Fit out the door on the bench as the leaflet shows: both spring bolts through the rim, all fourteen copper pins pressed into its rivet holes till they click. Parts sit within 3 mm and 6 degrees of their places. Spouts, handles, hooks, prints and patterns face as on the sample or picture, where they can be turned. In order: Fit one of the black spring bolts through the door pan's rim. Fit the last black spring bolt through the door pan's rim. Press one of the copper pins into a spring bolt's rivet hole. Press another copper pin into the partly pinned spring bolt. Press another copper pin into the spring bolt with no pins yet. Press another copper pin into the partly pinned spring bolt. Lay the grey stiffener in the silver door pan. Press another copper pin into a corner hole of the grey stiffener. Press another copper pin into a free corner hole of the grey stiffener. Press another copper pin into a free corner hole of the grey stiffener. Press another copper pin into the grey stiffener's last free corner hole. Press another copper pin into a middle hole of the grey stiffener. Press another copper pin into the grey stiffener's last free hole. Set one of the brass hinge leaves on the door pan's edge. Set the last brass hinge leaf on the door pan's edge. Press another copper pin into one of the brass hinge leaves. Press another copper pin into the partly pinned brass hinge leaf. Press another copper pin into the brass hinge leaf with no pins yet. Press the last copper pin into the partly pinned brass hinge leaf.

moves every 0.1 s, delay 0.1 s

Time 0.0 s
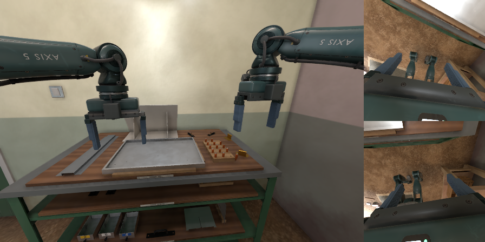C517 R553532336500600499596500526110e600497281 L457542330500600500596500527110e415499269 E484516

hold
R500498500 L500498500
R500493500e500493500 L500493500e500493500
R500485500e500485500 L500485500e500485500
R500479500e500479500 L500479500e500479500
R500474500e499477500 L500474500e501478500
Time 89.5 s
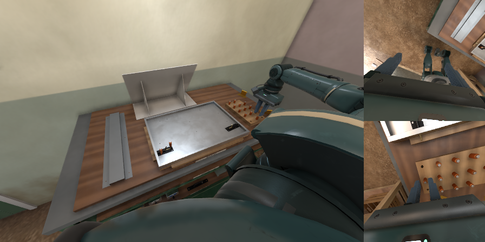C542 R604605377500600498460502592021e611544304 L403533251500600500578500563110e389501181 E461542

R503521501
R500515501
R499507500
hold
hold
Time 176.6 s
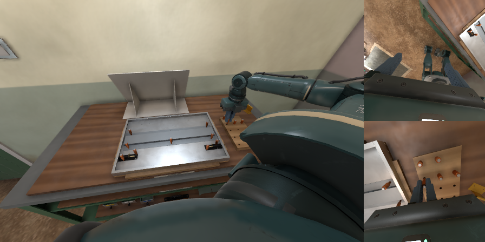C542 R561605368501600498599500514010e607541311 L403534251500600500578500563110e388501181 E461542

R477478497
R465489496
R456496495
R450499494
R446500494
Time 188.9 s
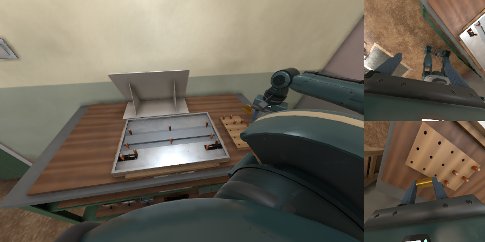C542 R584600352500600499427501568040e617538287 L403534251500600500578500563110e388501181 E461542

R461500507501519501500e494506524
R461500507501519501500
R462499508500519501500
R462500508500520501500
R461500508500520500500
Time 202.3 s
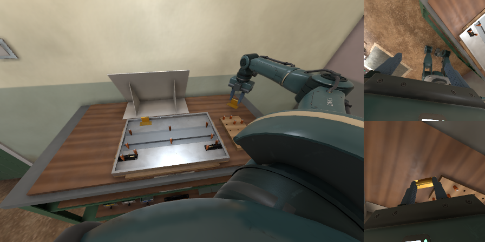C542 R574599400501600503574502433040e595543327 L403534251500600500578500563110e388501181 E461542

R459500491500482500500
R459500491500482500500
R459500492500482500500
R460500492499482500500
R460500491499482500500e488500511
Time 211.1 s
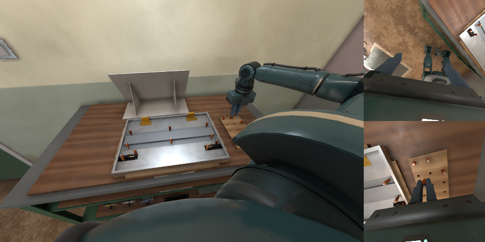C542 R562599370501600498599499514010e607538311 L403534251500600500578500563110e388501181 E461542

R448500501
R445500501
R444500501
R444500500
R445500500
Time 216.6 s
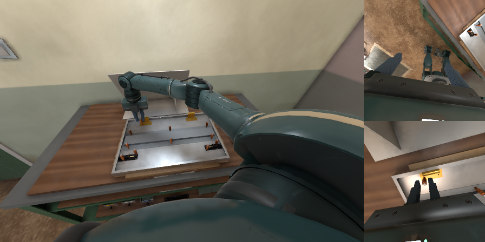C542 R447608372501600499599499514021e515552343 L403534251500600500578500563110e388501181 E461542

R522485500
R530493500
R534497500
R542499500e545499507
R550500500e552498505
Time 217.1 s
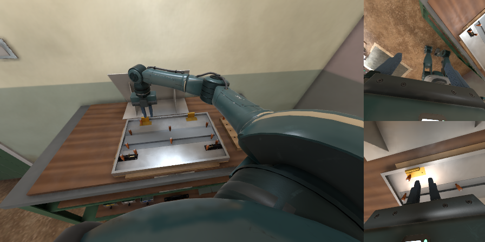C542 R463604372501600499599499514021e533552347 L403534251500600500578500563110e388501181 E461542

R555501500e556499501
R556501500e555500497
R556500501e552496494
R556500500e551496490
R555500500
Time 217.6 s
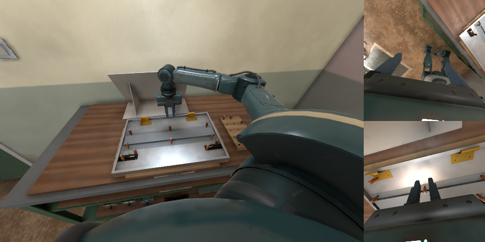C542 R493604372501600499599499514021e562550345 L403534251500600500578500563110e388501181 E461542

R555500500500500500500
R555501500
R555500500
R555500500
R556500501
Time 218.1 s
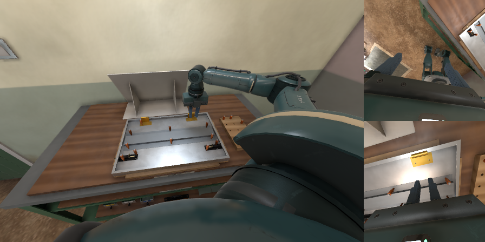C542 R525604371501600499599499514021e586547334 L403534251500600500578500563110e388501181 E461542

R556501500
R555500500
R555500500
R556500500
R556500500
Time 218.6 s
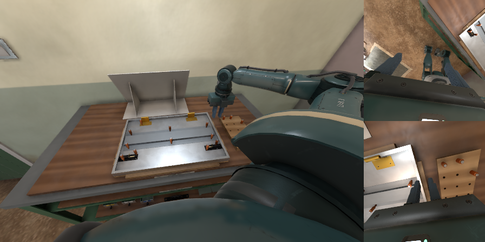C542 R552604371500600498599500514021e603540318 L403534251500600500578500563110e388501181 E461542

R555500500e519493473
R549500500
R541501500
R534503500
R528506500
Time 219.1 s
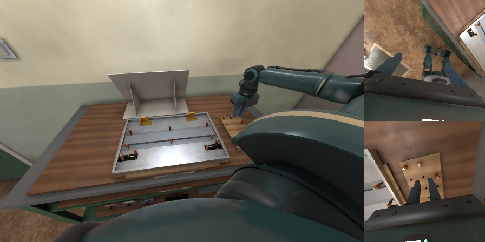C542 R576604371500600498599500514021e610536306 L403534251500600500578500563110e388501181 E461542

R520513500
R512519501
R505521501
R501519500
R500511500
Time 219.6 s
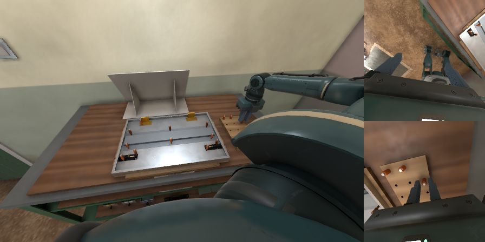C542 R582613371500600498599500514021e610536306 L403534251500600500578500563110e388501181 E461542

R500504500
hold
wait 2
R500499500500500500479
hold
R500500500
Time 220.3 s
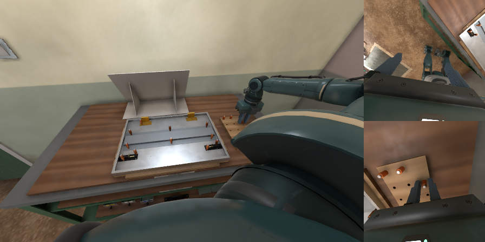C542 R582614371500600498599500514012e610536306 L403534251500600500578500563110e388501181 E461542

hold
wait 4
R500496500
R500488500
R499477500
R497469500
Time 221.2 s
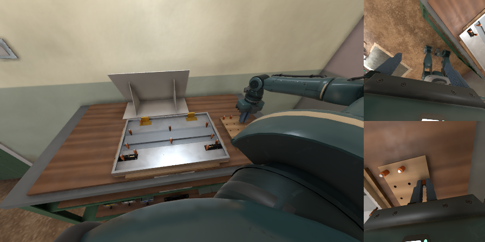C542 R582610371500600498599500514010e610535305 L403534251500600500578500563110e388501181 E461542

R489470500
R476479500
R464489500
R454496501
R448500501
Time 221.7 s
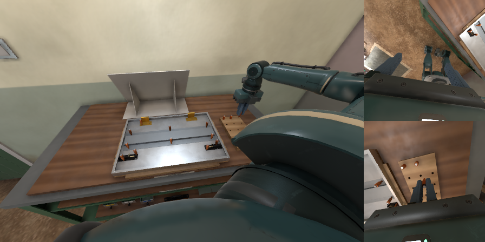C542 R570599371501600498599500514010e608537310 L403534251500600500578500563110e388501181 E461542

R445501501
R444500501
R444500500
R444500500
R444500501
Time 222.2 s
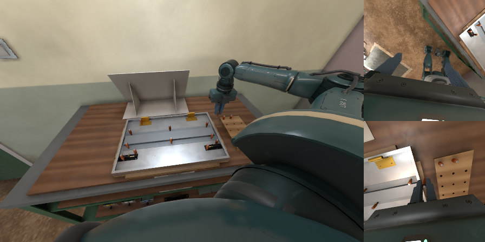C542 R541599372501600498599499514010e596543326 L403534251500600500578500563110e388501181 E461542

R444500501e465508530
R444500500e461507528
R444499501
R444501500
R444500501
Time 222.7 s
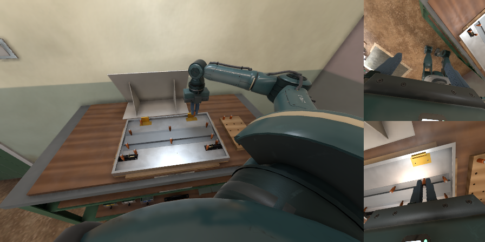C542 R511600372502600498599499514010e574549340 L403534251500600500578500563110e388501181 E461542

R444500501
R444500500
R445500500
R445500501e449500507
R446500501e447497504
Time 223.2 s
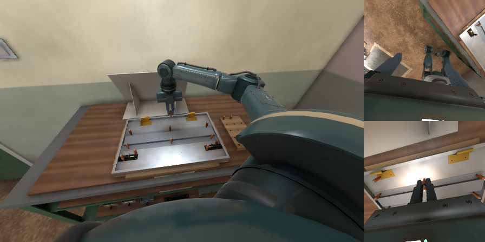C542 R481600373502600498599499514010e547551347 L403534251500600500578500563110e388501181 E461542

R452500501
R461501500
R470506500
R477513501
R485520501500500500500
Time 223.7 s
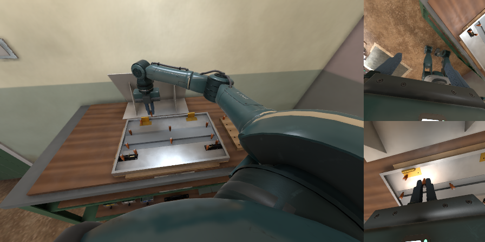C542 R460601373502600499599499514010e527551346 L403534251500600500578500563110e388501181 E461542

R494523500
R499518500
hold
R500502500
hold
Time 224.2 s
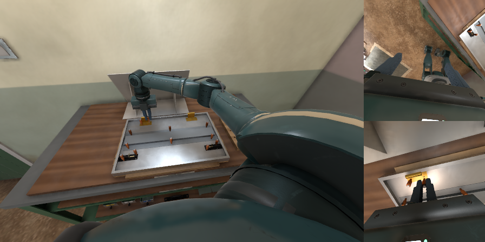C542 R457610373502600499599499514010e525554345 L403534251500600500578500563110e388501181 E461542

hold
hold
R500504501
R500508501
R500511500
R501512499500500499500
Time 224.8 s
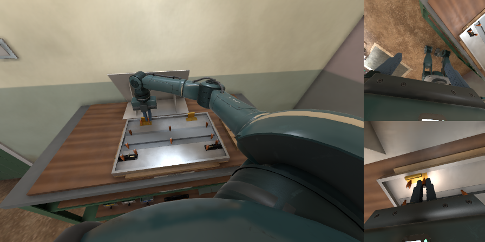C542 R457612374502600499599499514010e525556345 L403534251500600500578500563110e388501181 E461542

R503514499
R504517499499501499500
R504516499
R503513499
R502508500499500498500
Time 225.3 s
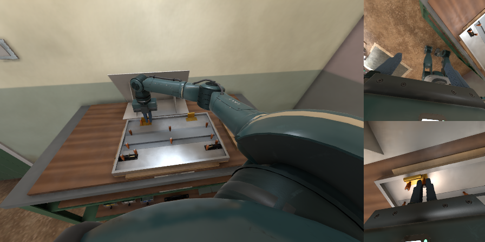C542 R457614374501600499599499514010e525557345 L403534251500600500578500563110e388501181 E461542

R500503501499500499500
R500502501
R500501501500500500500
hold
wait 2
R500501501501500500511
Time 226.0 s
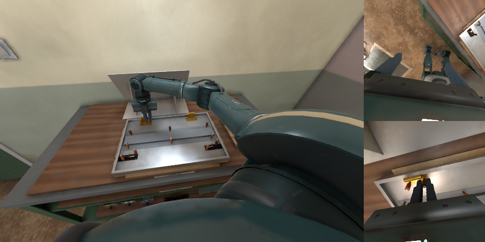C542 R457614374502600498599499514012e525557345 L403534251500600500578500563110e388501181 E461542

hold
R500501500
hold
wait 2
R500499500
R500497500
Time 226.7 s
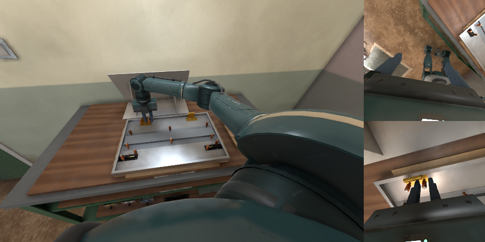C542 R457614374502600499599498514021e525557345 L403534251500600500578500563110e388501181 E461542

R500490500
R501479500e501487503
R507476500
R518482500
R527490501
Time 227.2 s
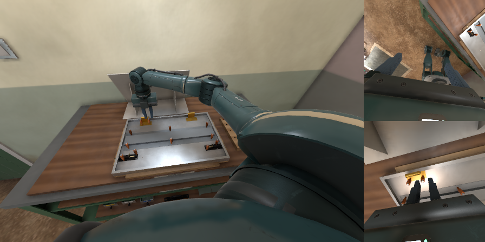C542 R460605374502600499599499514021e529552346 L403534251500600500578500563110e388501181 E461542

R533495502
R540499503
R548500503
R554500504
R557500504
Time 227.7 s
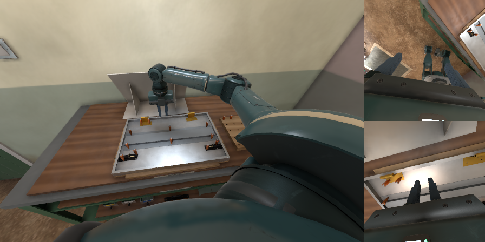C542 R486604375501600499599499514021e552552347 L403534251500600500578500563110e388501181 E461542

R557501503
R556500503e548492487
R556500503
R557500504
R557501504
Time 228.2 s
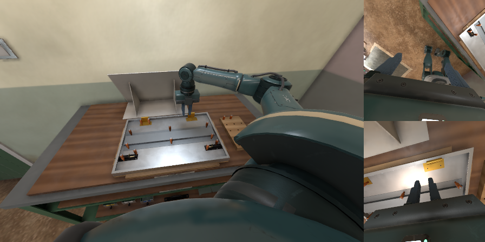C542 R514604377501600499599499514021e577549339 L403534251500600500578500563110e388501181 E461542

R557500503
R556500503
R556500504
R553500503
R547500503
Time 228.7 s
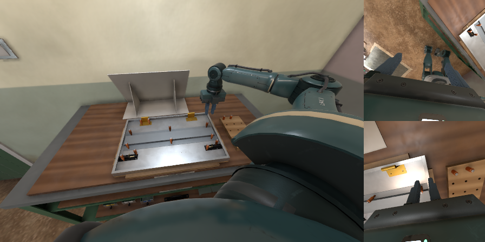C542 R543604378501600498599499514021e596544326 L403534251500600500578500563110e388501181 E461542

R539501502
R533503502
R525509502
R517517501
R509522501
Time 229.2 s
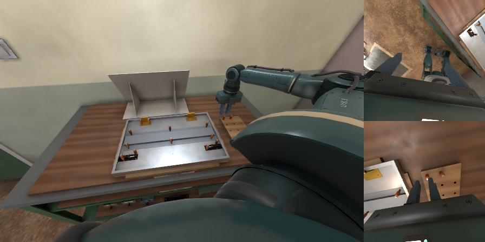C542 R559608379501600498599500514021e602541319 L403534251500600500578500563110e388501181 E461542

R503521500
R500515500
R500507500
hold
R500500500
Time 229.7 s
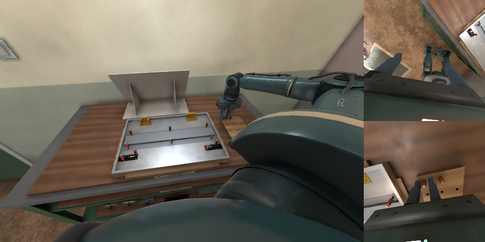C542 R560614379501600498599499514021e601541320 L403534251500600500578500563110e388501181 E461542

hold
hold
R500500500500500500479
hold
hold
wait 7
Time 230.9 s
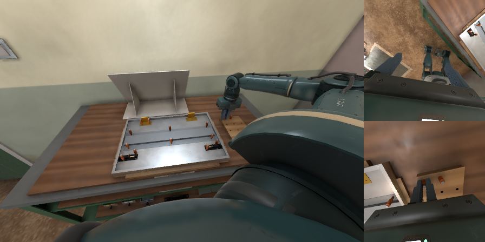C542 R560614379501600498599499514010e601541320 L403534251500600500578500563110e388501181 E461542

R500496500
R500488500
R499478500
R498470500
R490471500
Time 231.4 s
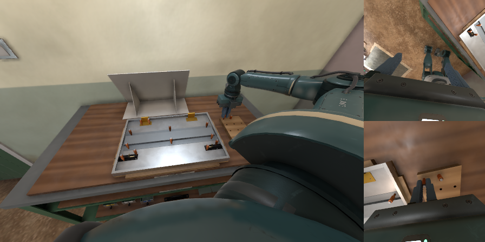C542 R560608379501600498599499514010e602540319 L403534251500600500578500563110e388501181 E461542

R479478500
R467488501
R458495501
R452499501
R448501501e473510525
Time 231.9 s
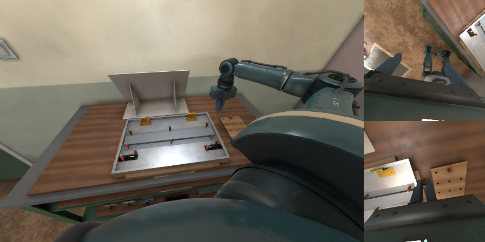C542 R544599379501600498599499514010e594544327 L403534251500600500578500563110e388501181 E461542

R447501501e469507525
R449500502
R455500501
R463502500
R472506500
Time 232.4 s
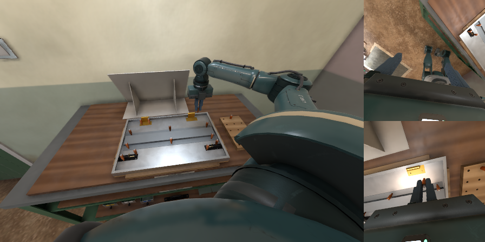C542 R519600380502600498599499514010e578548339 L403534251500600500578500563110e388501181 E461542

R479513501
R487519501
R494522500
R499517500
R501508500
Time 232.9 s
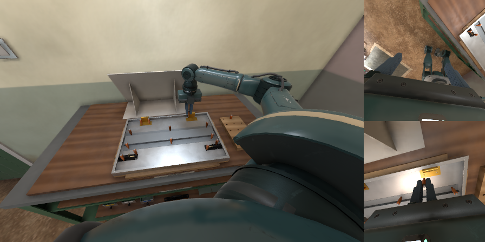C542 R511608380502600498599498514010e573551341 L403534251500600500578500563110e388501181 E461542

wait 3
R500500500
hold
hold
R499504500
R499508500
R500511500
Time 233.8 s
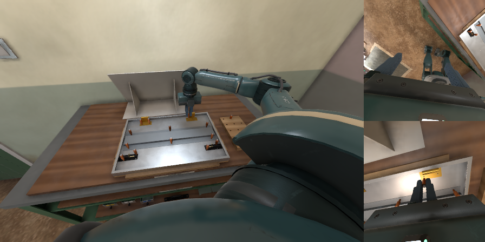C542 R511610380502600499599499514010e573552341 L403534251500600500578500563110e388501181 E461542

R501511499499500500500
R502512498499500499500
R502514498
R502512497
R502510498
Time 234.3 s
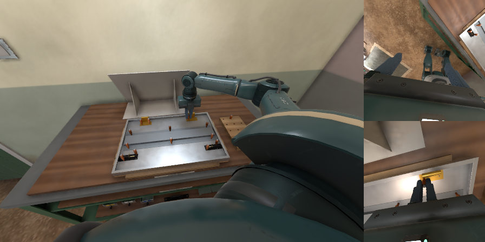C542 R511614381501600499599499514010e573553341 L403534251500600500578500563110e388501181 E461542

R501505499
R500501500499499500500
R500500500
hold
hold
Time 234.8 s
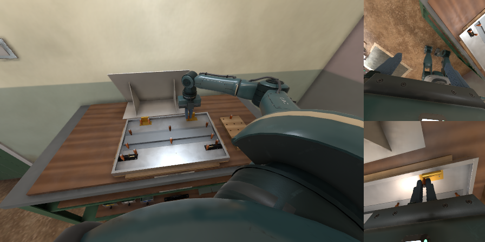C542 R511613380501600498599499515010e573553341 L403534251500600500578500563110e388501181 E461542

hold
hold
R500500500500500500511
hold
hold
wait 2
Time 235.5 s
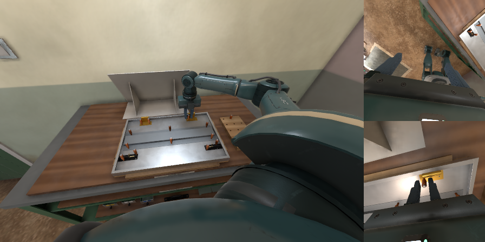C542 R511614380501600498599499515021e573553341 L403534251500600500578500563110e388501181 E461542

hold
R500499500
R500498500
R500491500
R500482500
R505478500
R515481500
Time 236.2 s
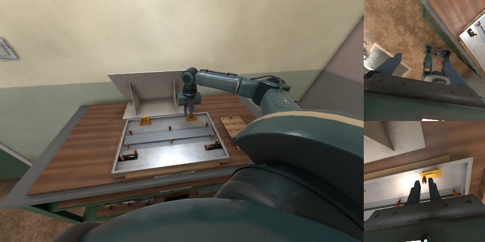C542 R511607380501600498599499515021e573551340 L403534251500600500578500563110e388501181 E461542

R524488500
R529494500
R535498500
R543500500
R550500500
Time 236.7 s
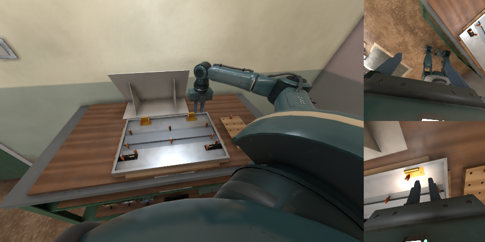C542 R528604380501600498599499515021e586548334 L403534251500600500578500563110e388501181 E461542

R553500501
R553500500
R554500501
R550500500
R541500500
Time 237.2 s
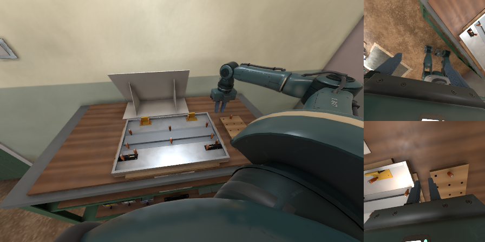C542 R556603380501600498599500515021e600541321 L403534251500600500578500563110e388501181 E461542

R533502500
R529504501
R523510501
R514517500
R507521500
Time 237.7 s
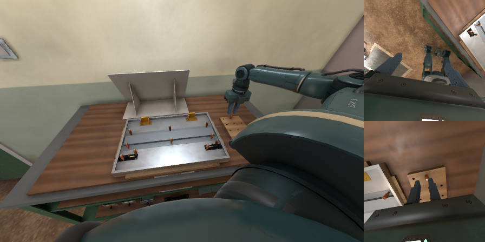C542 R570608380501600498599500514021e604539316 L403534251500600500578500563110e388501181 E461542

R502520500
R500515500
R500507500
hold
hold
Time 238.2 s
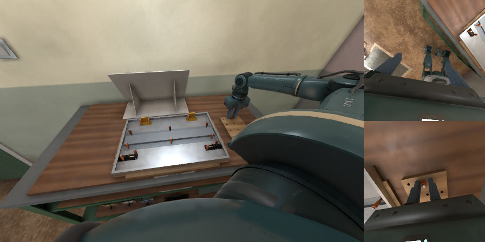C542 R570614380501600498599500514021e603539317 L403534251500600500578500563110e388501181 E461542

hold
hold
R500500500500500500479
hold
hold
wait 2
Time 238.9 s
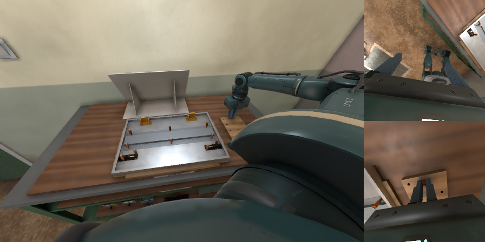C542 R570614380501600498599500514010e603539317 L403534251500600500578500563110e388501181 E461542

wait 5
R500496500
R500488500
R499478500
R498470500
R491471500
R479479500
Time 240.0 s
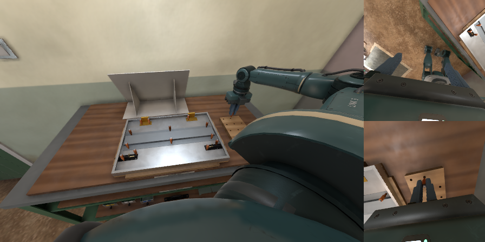C542 R570604381501600498599500514010e604538316 L403534251500600500578500563110e388501181 E461542

R466488501
R458495501
R452499501
R449500502
R448500501e474510525
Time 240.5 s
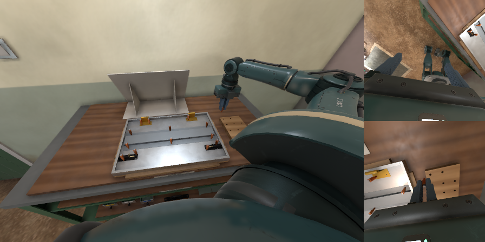C542 R549599381501600498599499515010e595544326 L403534251500600500578500563110e388501181 E461542

R449500501e472508524
R454501501e474506520
R463502501
R472506501
R479513500
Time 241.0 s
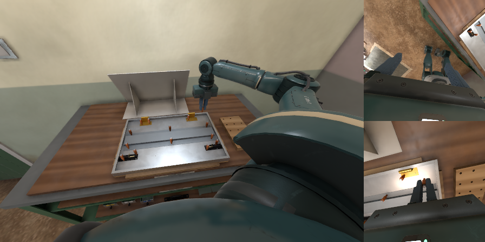C542 R526600382501600498599499515010e582548336 L403534251500600500578500563110e388501181 E461542

R487519500
R494522501
R499517500
R500508500
hold
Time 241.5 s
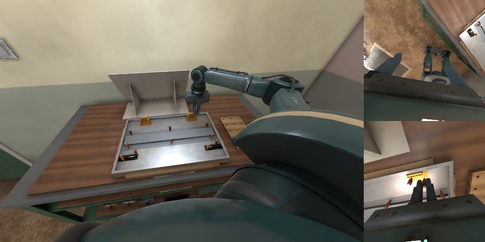C542 R521609382501600498599499515010e580550337 L403534251500600500578500563110e388501181 E461542

hold
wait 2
R501504500
R501508500
R501511499
R501511499
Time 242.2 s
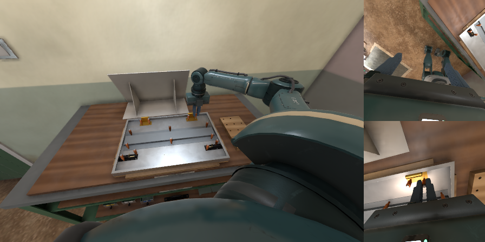C542 R521611382501600498599499515010e580551337 L403534251500600500578500563110e388501181 E461542

R501512499499500499500
R503514498
R503512498
hold
R501506499499500499500
